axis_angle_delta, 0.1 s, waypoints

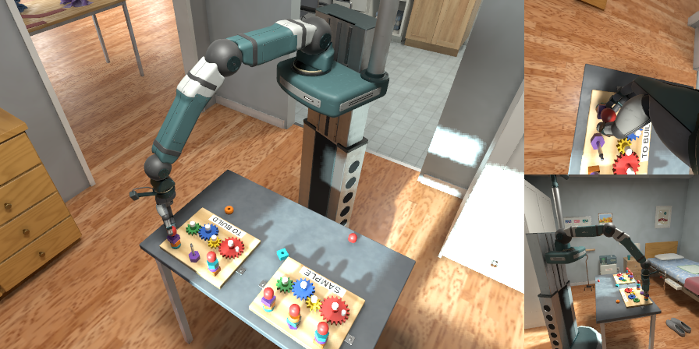R 675 67 104, 15 58 -80, -20 -77 -60, 34, tips 16 22 124, 21 70 126, 3 72 126. Base. Camera 852 862 1020, -42 -61 -67, -82 57 -2

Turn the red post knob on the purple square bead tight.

position: 0.1 0.2 0.0; rotation: 0.00 0.00 1.00 30.5; gripper: 3.3; thumb: 0.0 0.0 0.0; index: 0.0 0.1 0.0; middle: 0.0 0.0 0.0
base: 0.0 0.0 0.0
